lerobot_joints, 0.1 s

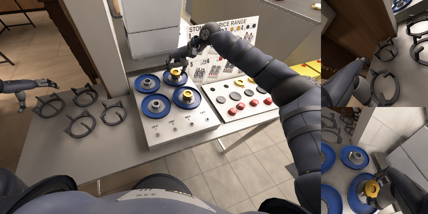R joints 79 22 -73 70 89 -63 -22, 640 -24 117, 1 0 -100, 42 91 1, 48, tips 15 15 124, 24 78 125, 6 78 125, -11 43 56, -22 41 51. L joints 68 96 -82 82 125 -51 -55, 435 587 69, 0 -1 -100, -89 45 -1, 96, tips 15 35 107, 21 -129 108, 4 -129 109, -12 -130 106, -31 -124 84. Torso joints 645. Base. Camera 123 7 525, 58 5 -82, 9 -100 0
{"right_j1.pos": 79.4, "right_j2.pos": 22.2, "right_j3.pos": -73.5, "right_j4.pos": 70.0, "right_j5.pos": 89.4, "right_j6.pos": -62.9, "right_j7.pos": -21.9, "right_grip.pos": 50, "right_thumb_x.pos": 15.0, "right_thumb_y.pos": 15.1, "right_thumb_z.pos": 124.4, "right_index_x.pos": 24.0, "right_index_y.pos": 78.2, "right_index_z.pos": 125.3, "right_middle_x.pos": 6.1, "right_middle_y.pos": 78.0, "right_middle_z.pos": 125.3, "right_ring_x.pos": -10.5, "right_ring_y.pos": 43.0, "right_ring_z.pos": 56.3, "right_little_x.pos": -21.9, "right_little_y.pos": 41.2, "right_little_z.pos": 51.5, "left_j1.pos": 68.0, "left_j2.pos": 95.7, "left_j3.pos": -81.6, "left_j4.pos": 81.9, "left_j5.pos": 125.0, "left_j6.pos": -51.4, "left_j7.pos": -54.6, "left_grip.pos": 100, "left_thumb_x.pos": 14.7, "left_thumb_y.pos": 35.4, "left_thumb_z.pos": 106.8, "left_index_x.pos": 20.8, "left_index_y.pos": -129.0, "left_index_z.pos": 108.0, "left_middle_x.pos": 4.4, "left_middle_y.pos": -129.5, "left_middle_z.pos": 109.4, "left_ring_x.pos": -12.4, "left_ring_y.pos": -130.0, "left_ring_z.pos": 105.5, "left_little_x.pos": -30.6, "left_little_y.pos": -124.2, "left_little_z.pos": 84.5, "t1.pos": 644.5, "forward.pos": 0.0, "left.pos": 0.0, "turn_left.pos": 0.0}

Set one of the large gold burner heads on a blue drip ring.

{"right_j1.pos": 78.8, "right_j2.pos": 22.2, "right_j3.pos": -73.6, "right_j4.pos": 70.2, "right_j5.pos": 89.0, "right_j6.pos": -62.4, "right_j7.pos": -21.9, "right_grip.pos": 35, "right_thumb_x.pos": 17.0, "right_thumb_y.pos": 38.2, "right_thumb_z.pos": 120.3, "right_index_x.pos": 22.7, "right_index_y.pos": 65.6, "right_index_z.pos": 123.5, "right_middle_x.pos": 6.4, "right_middle_y.pos": 67.5, "right_middle_z.pos": 122.7, "right_ring_x.pos": -10.4, "right_ring_y.pos": 43.0, "right_ring_z.pos": 56.5, "right_little_x.pos": -21.4, "right_little_y.pos": 41.1, "right_little_z.pos": 52.3, "left_j1.pos": 68.0, "left_j2.pos": 95.8, "left_j3.pos": -81.6, "left_j4.pos": 81.9, "left_j5.pos": 125.0, "left_j6.pos": -51.3, "left_j7.pos": -54.6, "left_grip.pos": 100, "left_thumb_x.pos": 14.6, "left_thumb_y.pos": 35.3, "left_thumb_z.pos": 106.8, "left_index_x.pos": 20.7, "left_index_y.pos": -129.0, "left_index_z.pos": 107.9, "left_middle_x.pos": 4.5, "left_middle_y.pos": -129.5, "left_middle_z.pos": 109.4, "left_ring_x.pos": -12.5, "left_ring_y.pos": -130.1, "left_ring_z.pos": 105.5, "left_little_x.pos": -30.5, "left_little_y.pos": -124.4, "left_little_z.pos": 84.5, "t1.pos": 644.6, "forward.pos": 0.0, "left.pos": 0.0, "turn_left.pos": 0.0}
